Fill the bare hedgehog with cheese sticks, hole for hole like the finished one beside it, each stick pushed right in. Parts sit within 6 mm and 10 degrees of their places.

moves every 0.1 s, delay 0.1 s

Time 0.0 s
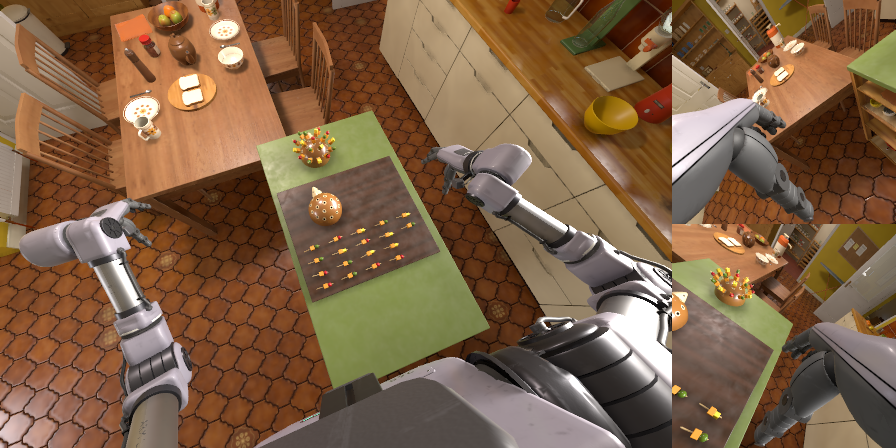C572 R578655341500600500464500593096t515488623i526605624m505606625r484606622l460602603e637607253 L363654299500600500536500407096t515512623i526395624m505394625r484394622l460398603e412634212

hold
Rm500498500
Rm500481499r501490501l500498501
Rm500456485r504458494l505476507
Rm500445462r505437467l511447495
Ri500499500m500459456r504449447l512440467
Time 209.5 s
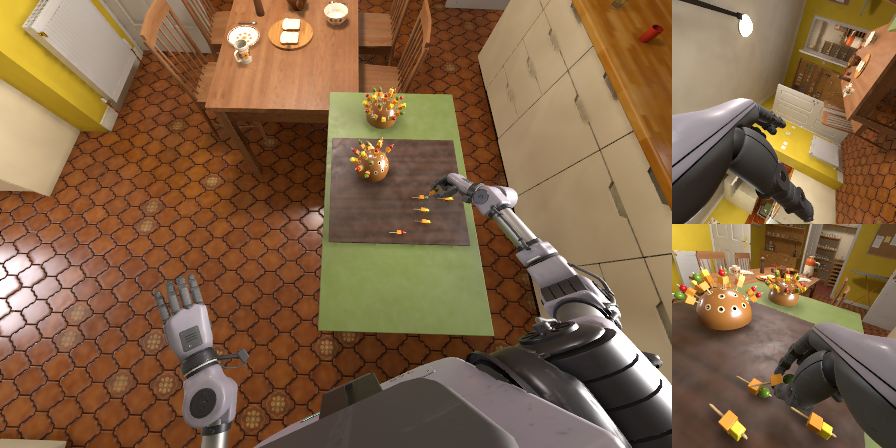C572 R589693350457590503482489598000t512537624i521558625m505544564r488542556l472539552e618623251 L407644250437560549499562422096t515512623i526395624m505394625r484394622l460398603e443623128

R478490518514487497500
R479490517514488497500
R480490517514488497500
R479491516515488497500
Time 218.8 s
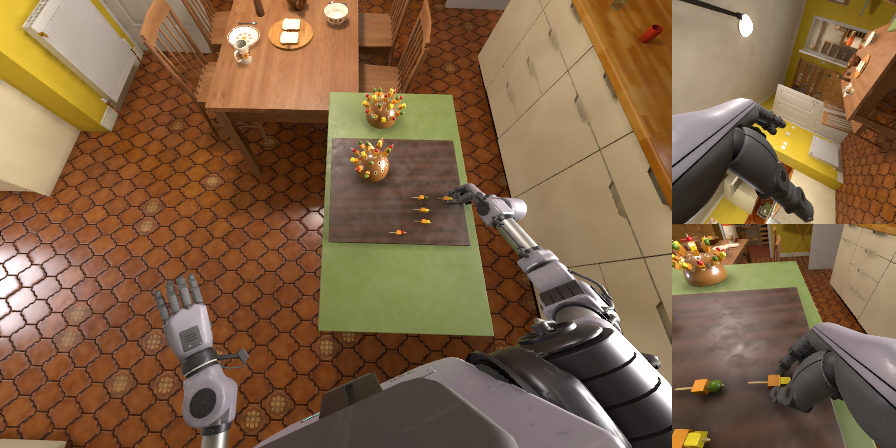C572 R610703345444582508538517591005t515531625i521558626m505543574r489540566l473538559e620623246 L407644250437560549499562422096t515512623i526395624m505394625r484394622l460398603e443623128

R499491501t502516495i499485494
R492489507500498497500t503511497i499489496m500500497r500500497
R481489515500496495500m500500497r500500497l500500498
R472489522501495493500m500500497l500500498
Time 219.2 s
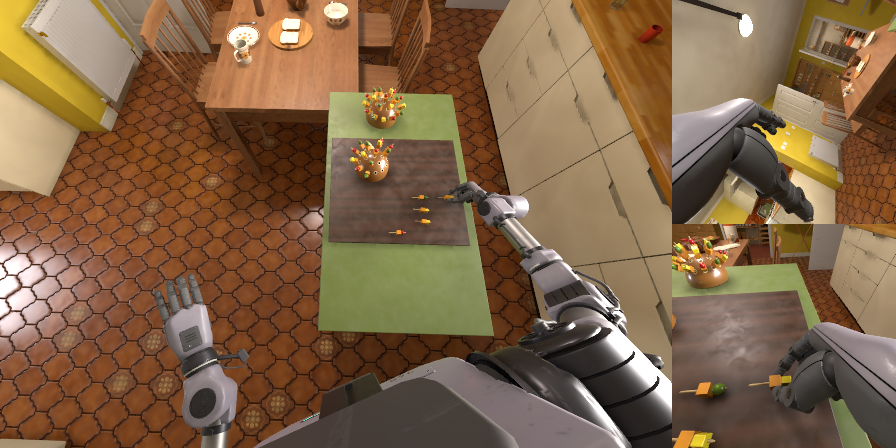C572 R607699347446584507536516592002t514533624i521557625m505543570r489540562l473538556e620623247 L408644250437561549499562422096t515512623i526395624m505394625r484394622l460398603e443623128

R467488526501495491500m500500497r500500497l500500498
R461487529501495488500m500500497l500501498
R457487532502495486500m500500497r500501497l500501498
R456488532502495485500m500500497r500501497l500501498
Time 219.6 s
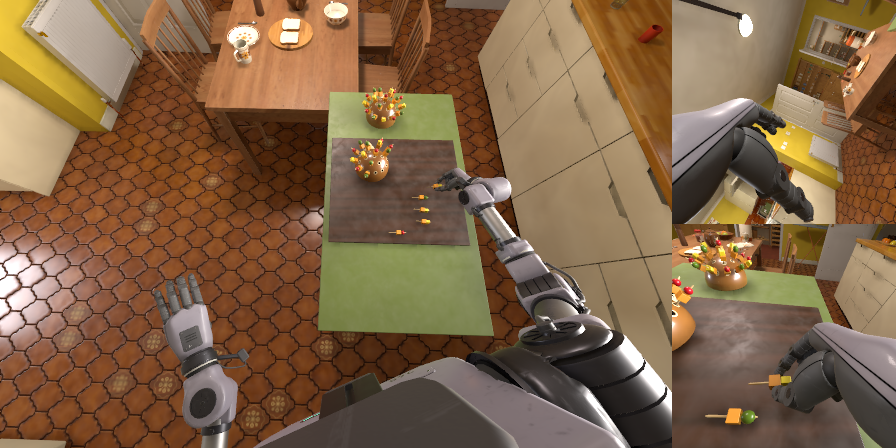C572 R593694359459591504531510595002t514533624i521558625m505543566r489540559l473539554e605633254 L407644250437560549499562422096t515512623i526395624m505394625r484394622l460398603e443623128

R456488533502496484500t503512496i499487495m500501498l500501498
R456488532502497484500t504515495i499485493m500501498r500501498
R457488530501498485500t504518494i499482492m500501499l500501499
R459489528501498486500t504520493i498480491m500501499r500501499
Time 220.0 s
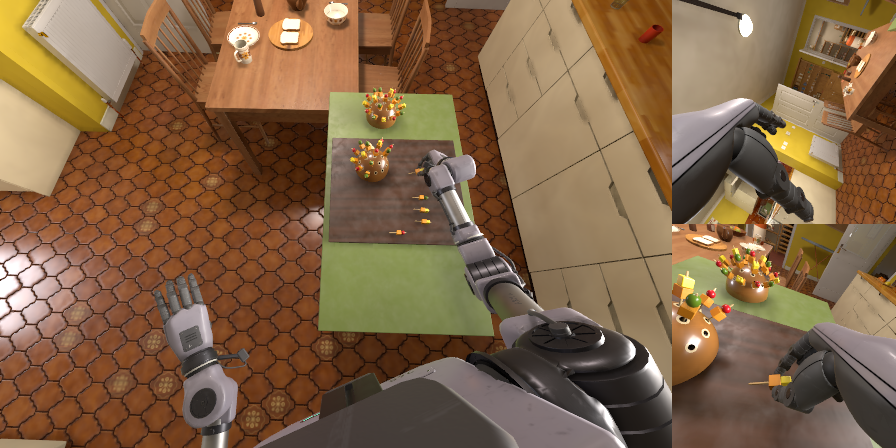C572 R575689373480598505527500596002t514533624i521557625m505544563r488542556l472540551e580639267 L407644250437560549499562422096t515512623i526395624m505394625r484394622l460398603e443623128

R463490526501498486500t504517494i499483492r500501500
R469492521500498488500t504515495i499486494
R477494515500499491500t504513496i499487495
R487497509t504510497i499489496
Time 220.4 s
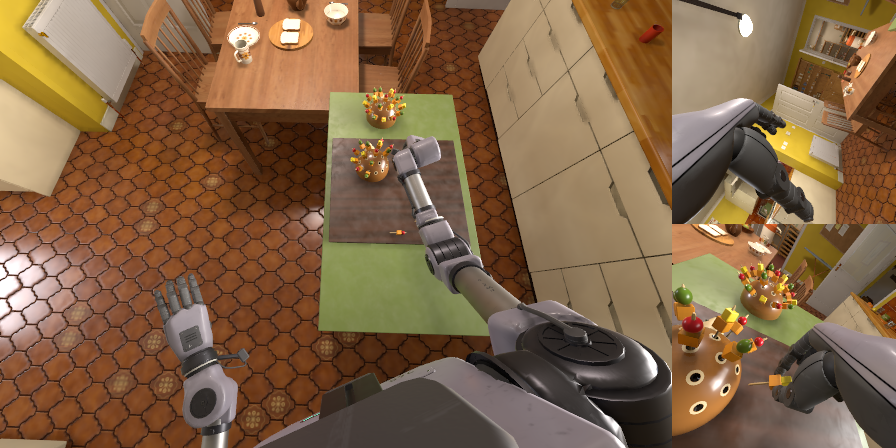C572 R560685383499600505524496597002t514534624i521557625m505545563r488543556l472540551e561637277 L407643250437560549499562422096t515512623i526395624m505394625r484394622l460398603e443623128

R496500503500500498500
R501500500
Rt502511497
hold
